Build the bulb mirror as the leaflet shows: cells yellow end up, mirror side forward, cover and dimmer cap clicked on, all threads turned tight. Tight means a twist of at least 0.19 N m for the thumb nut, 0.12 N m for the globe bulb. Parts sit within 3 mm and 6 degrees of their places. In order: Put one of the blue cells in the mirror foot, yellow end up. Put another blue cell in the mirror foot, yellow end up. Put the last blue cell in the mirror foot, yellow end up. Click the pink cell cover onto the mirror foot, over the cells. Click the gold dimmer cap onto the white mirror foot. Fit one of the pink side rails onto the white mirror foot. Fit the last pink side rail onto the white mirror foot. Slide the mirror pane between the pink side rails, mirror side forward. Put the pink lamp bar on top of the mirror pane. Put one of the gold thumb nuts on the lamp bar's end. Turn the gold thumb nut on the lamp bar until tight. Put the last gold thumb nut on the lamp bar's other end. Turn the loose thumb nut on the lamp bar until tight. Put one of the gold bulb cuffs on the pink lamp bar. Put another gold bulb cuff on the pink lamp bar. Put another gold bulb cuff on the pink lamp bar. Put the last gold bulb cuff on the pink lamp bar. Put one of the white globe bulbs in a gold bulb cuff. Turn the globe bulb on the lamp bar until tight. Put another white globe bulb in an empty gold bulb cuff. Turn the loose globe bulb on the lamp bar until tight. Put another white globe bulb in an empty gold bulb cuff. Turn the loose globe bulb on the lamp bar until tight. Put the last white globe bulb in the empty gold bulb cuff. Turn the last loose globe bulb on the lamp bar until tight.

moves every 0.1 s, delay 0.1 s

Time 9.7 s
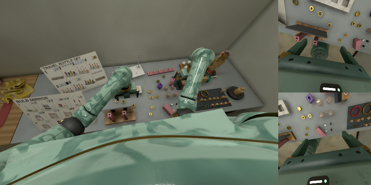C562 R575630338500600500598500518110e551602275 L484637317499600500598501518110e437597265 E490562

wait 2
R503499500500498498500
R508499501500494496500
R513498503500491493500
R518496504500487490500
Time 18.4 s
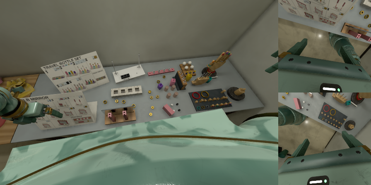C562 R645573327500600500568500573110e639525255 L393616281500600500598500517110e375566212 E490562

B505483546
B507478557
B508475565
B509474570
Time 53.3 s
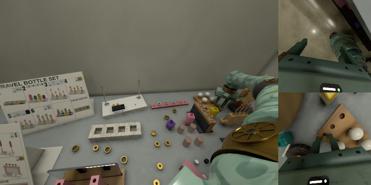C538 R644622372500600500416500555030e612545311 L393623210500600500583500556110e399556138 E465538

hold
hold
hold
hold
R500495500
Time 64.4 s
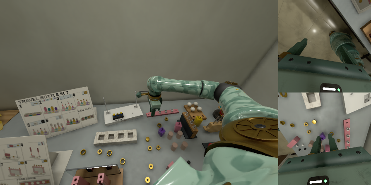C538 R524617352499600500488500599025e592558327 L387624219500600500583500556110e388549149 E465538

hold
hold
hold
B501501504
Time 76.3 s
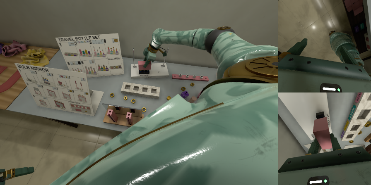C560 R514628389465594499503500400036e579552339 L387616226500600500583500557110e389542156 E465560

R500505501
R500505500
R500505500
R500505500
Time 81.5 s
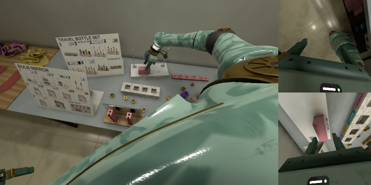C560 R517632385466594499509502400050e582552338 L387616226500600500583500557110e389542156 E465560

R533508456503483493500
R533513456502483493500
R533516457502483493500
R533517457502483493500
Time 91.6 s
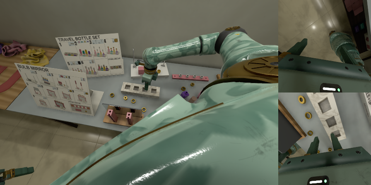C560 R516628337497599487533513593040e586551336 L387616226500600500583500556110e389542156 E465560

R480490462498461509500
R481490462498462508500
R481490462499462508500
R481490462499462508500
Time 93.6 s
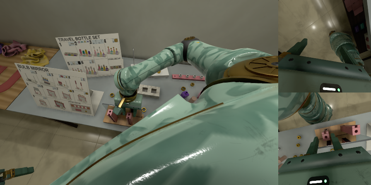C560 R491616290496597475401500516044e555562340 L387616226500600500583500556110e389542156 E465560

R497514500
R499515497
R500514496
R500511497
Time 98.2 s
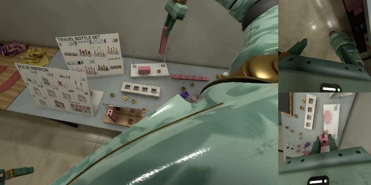C560 R541570390476597494477500597024e594530335 L387616226500600500583500556110e389542155 E465560

R519500537501512500500
R514500526501509500500
R508500515501506500500
R504500506
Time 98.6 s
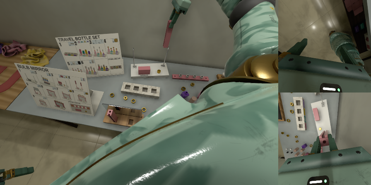C560 R549570406474597498495500600024e586530339 L387616226500600500583500556110e389542155 E465560

hold
R501500500
hold
hold
hold
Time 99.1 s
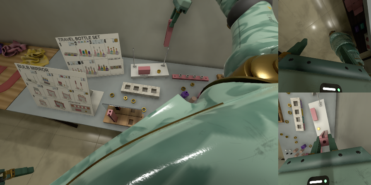C560 R550571408474597499497500600024e585530340 L387616226500600500583500556110e389542155 E465560

R501500499
R503500500
R505501500
R506501500500499500500
R506501500500499501500
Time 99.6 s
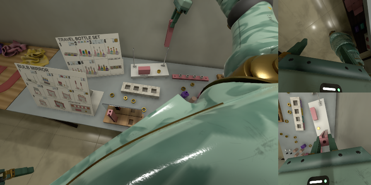C560 R551571408474597499497500600024e585530340 L387616226500600500583500556110e389542155 E465560

R506501499
R506501499
R505501500
R505501500500499500500
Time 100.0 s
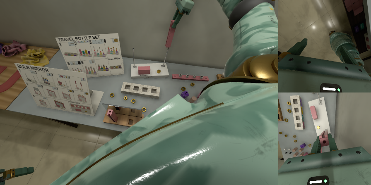C560 R554572407473596499496500600024e587531339 L387616226500600500583500556110e389542155 E465560

R504502500e501497500
R502503500
R501504499
R500505499
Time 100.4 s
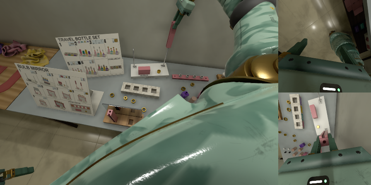C560 R555573408473596499495500600024e587530339 L387616226500600500582500557110e389542156 E465560

R500506500
R500505500
R500503500
hold
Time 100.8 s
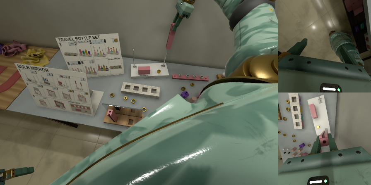C560 R555576408473596499495500600024e587531339 L387616226500600500583500556110e389542155 E465560

hold
hold
R501507499
R500518499
R500528500
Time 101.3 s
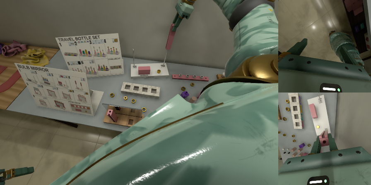C560 R555577408473596499495500600024e588532339 L387616226500600500583500556110e389542156 E465560

R500534500
R501537499
R500537499
R500537500
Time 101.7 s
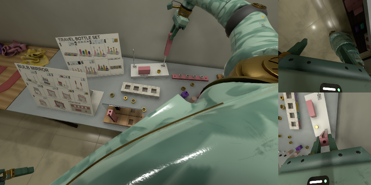C560 R555592407473596499495500600024e588537338 L387616226500600500583500556110e389542156 E465560

R500536500
R500536499
R500535499
R500529499
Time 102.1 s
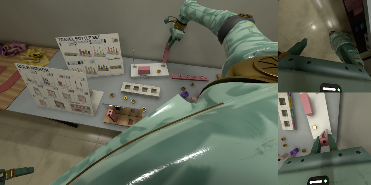C560 R555608407473596499495500600024e585543339 L387616226500600500583500556110e389542155 E465560

R500520500
R500512500
R499508499
R499505499
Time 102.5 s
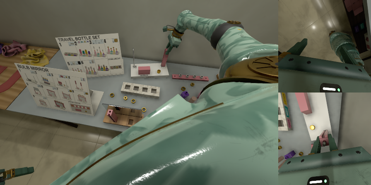C560 R555618408473596499496500600024e582548339 L387616226500600500583500557110e389542155 E465560

hold
hold
hold
R500503500
R500503500501499500500
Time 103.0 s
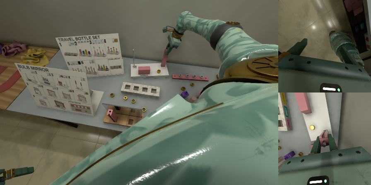C560 R555619408473596499496500600024e582548339 L387616226500600500583500557110e389542156 E465560

R500503500500500501500
R500503500498500503500
R500503499497500502500
R500503499498500499500
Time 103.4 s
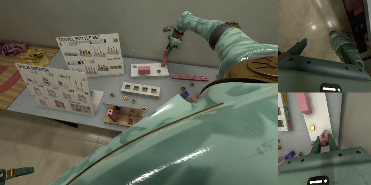C560 R555619408471596498496501600024e581549339 L387616226500600500583500556110e389542156 E465560

R499500499500500499500
R499500499502500502500
R500500500502500501500
R500499500501500499500
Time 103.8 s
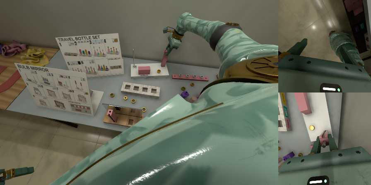C560 R555620407471596499496500600024e582549339 L387616226500600500583500556110e389542156 E465560

R500499500500500500500
R500499500498500502500
R500501499
R499504499
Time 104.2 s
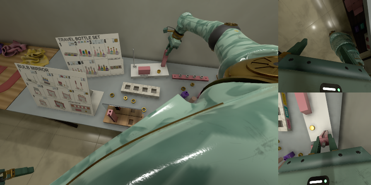C560 R555620408471596498496501600024e581549339 L387616226500600500583500556110e389542156 E465560

R499505499500499500500
R499505499
R500506499500500500500
hold
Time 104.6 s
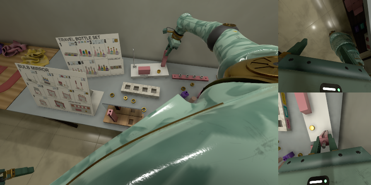C560 R555621408471596498495500600024e580550340 L387616226500600500583500557110e389542156 E465560

hold
R500500501
R500500500
hold
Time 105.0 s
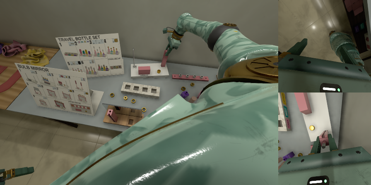C560 R555620408471596498495501600024e580550339 L387616226500600500583500556110e389542156 E465560

hold
hold
hold
R500501499499500501514
hold
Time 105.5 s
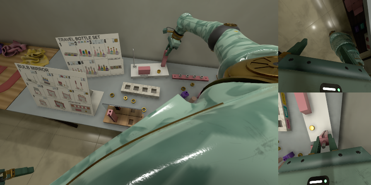C560 R555620408471596498496500600024e581550339 L387616226500600500583500556110e389542156 E465560

hold
R500499500
R500496500
R500488500
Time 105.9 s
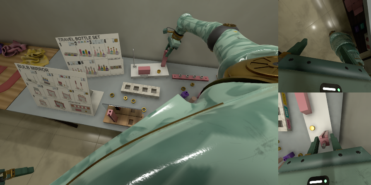C560 R554621407471596498496501600038e580550339 L387616226500600500583500556110e389542156 E465560

R500479500
R499472500
R491471499499499500500
R471480496499497500500
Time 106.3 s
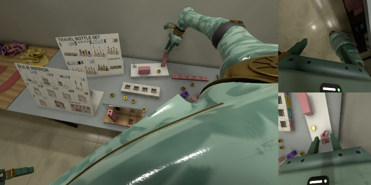C560 R554613408471596498496501600038e583546339 L387616226500600500583500557110e389542156 E465560

R453491493500495500500
R446497491500493500500
R447499487500493500500
R450499479500493500500e490499503
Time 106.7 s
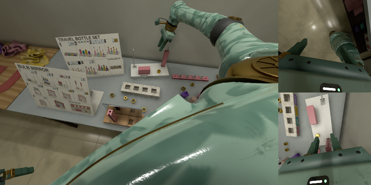C560 R537607405471596495489501599038e579545341 L387616226500600500583500556110e389542156 E465560

R456499469500494501500
R464500459500494501500
R475502452499493501500
R487506448499493501500
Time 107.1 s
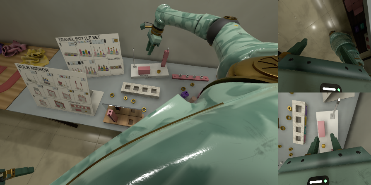C560 R518607393472596493479501598038e578545341 L387616226500600500583500557110e389542156 E465560

R498512447499493501500
R509517448499493501500
R516519450499494501500
R518518454499494501500
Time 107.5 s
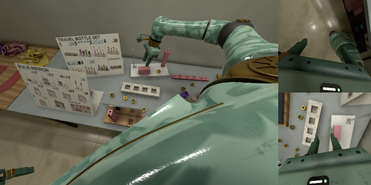C560 R515612371472596491469500595038e589546336 L387616226500600500583500557110e389542156 E465560

R517516461499495500500
R513512471499496500500
R508507482
R504503491499499500500
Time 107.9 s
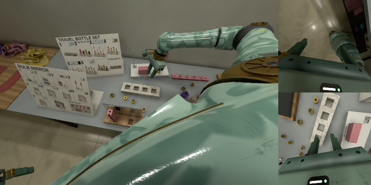C560 R521619355473596489463500593038e598545330 L387616226500600500583500557110e389542156 E465560

hold
hold
R500500500
B498499506
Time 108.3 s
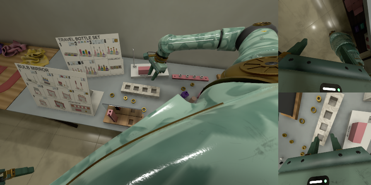C560 R522620352473596488462501592038e599545330 L387616226500600500583500557110e389542156 E465560

B495496521
B491493539
B487490552
B485489559
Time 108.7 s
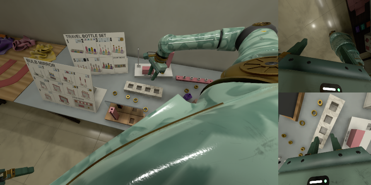C560 R522620352473596488462501592038e600545328 L387616226500600500583500556110e387542158 E465560

B486489559
B488490551
B490493537
B495496520
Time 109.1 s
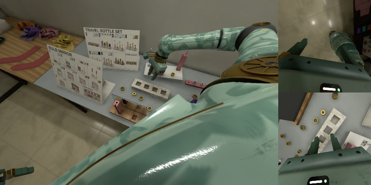C560 R522620352473596488462501592038e600545329 L387616226500600500583500556110e387542158 E465560

hold
hold
hold
hold
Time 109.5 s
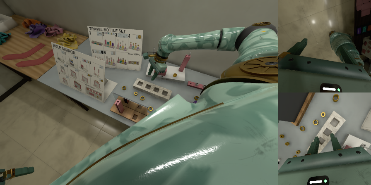C560 R522620352473596488462501592038e599545329 L387616226500600500583500556110e389542155 E465560

R493497491503497498506
R484496483506494495500
R475494474509490492500
R468491468511487490500
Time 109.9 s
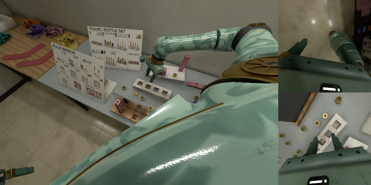C560 R518619348479597492456498590044e597546331 L387616226500600500583500557110e389542156 E465560

R465489465513486489500
R465489464514486489500
R465490465514486489500
R466490466513486488500
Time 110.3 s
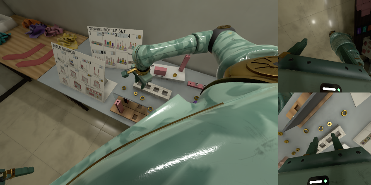C560 R502614333495599509437490577044e579551339 L387616226500600500583500556110e389542156 E465560

R469491469514486488500
R471494472514486488500
R470497471512487488500
R468500468510489488500
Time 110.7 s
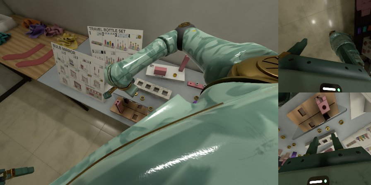C560 R488611319509595529421489560044e547551344 L387616226500600500583500556110e389542156 E465560

R468503468508490488500
R471505470507491489500
R478505477505493491500
R486504485503495494500
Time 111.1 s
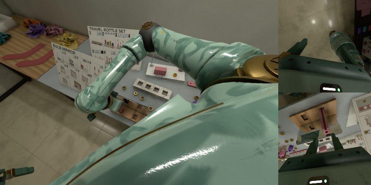C560 R475613306520588543412497547044e514547336 L387616226500600500583500556110e389542156 E465560

R494503493501497497500
hold
hold
hold
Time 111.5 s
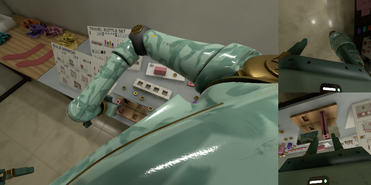C560 R472614303522587545410500544044e506546330 L387616226500600500583500556110e389542156 E465560

hold
R500505502
R500511505
R501514507
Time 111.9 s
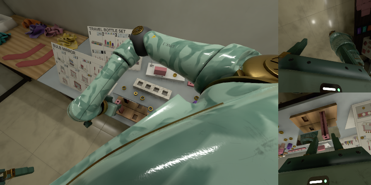C560 R472616304522587545410500544044e506547331 L387616226500600500583500556110e389542156 E465560

R503514507501500501500
R504513507e510515502
R504513506
R503511505
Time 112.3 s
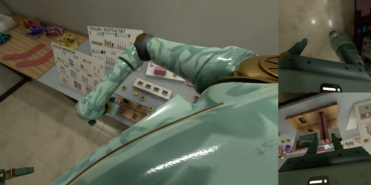C560 R473622307522586545410500544044e510553331 L387616226500600500583500556110e389542156 E465560

R502509505
R502505503
hold
hold
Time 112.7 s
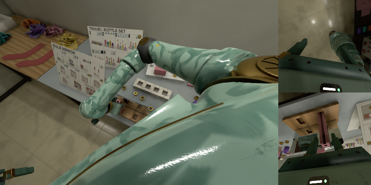C560 R474625309522586545410500544044e512557331 L387616226500600500583500556110e389542156 E465560

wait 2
R500500500500500500460
R500500500500500500460
R500500499500500500470
hold
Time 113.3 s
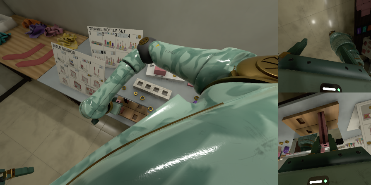C560 R474625309522586545410499544024e512557331 L387616226500600500583500556110e389542156 E465560

hold
hold
R501498500
R501491500
R500481501
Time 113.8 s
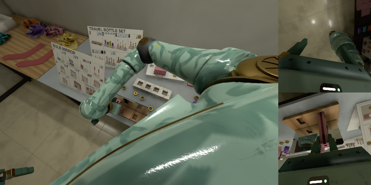C560 R474625309522586545410500544024e512556331 L387616226500600500583500556110e389542156 E465560

R500471501
R500463500500503501500
R500459500501514509500e499462508
R499457500503525517500e504460509
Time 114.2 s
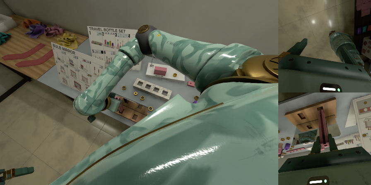C560 R474613309521587545411498545024e511546334 L387616226500600500583500556110e389542156 E465560

R499454500503531520500e506456507
R498451500503532521500
R498451500502533521500
R499451500501533520500
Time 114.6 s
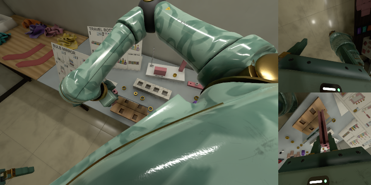C560 R473594309513590542440474576024e513527337 L387616226500600500582500557110e389542156 E465560

R500453501500533520500e518457500
R501456504500534520500
R505465511499533519500
R510473519498533519500
